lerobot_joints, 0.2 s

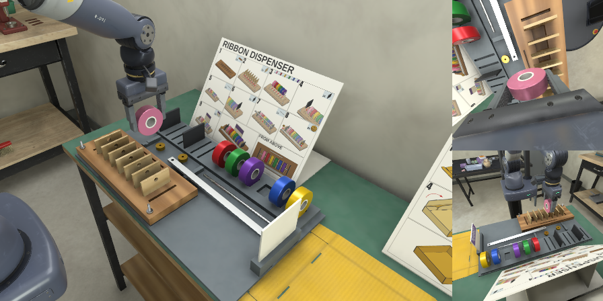R joints -14 33 89 0 57 104, 490 106 165, 0 0 -100, -100 0 0, 73. Torso joints 539. Base. Camera 121 -549 637, 55 56 -61, 72 -70 1
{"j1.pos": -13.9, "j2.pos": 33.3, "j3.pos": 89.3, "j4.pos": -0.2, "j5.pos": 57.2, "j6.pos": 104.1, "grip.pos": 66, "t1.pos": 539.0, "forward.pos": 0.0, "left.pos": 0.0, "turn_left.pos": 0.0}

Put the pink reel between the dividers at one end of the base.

{"j1.pos": -20.8, "j2.pos": 33.1, "j3.pos": 91.5, "j4.pos": 0.2, "j5.pos": 55.3, "j6.pos": 110.8, "grip.pos": 58, "t1.pos": 539.0, "forward.pos": -0.2, "left.pos": 0.0, "turn_left.pos": 0.0}
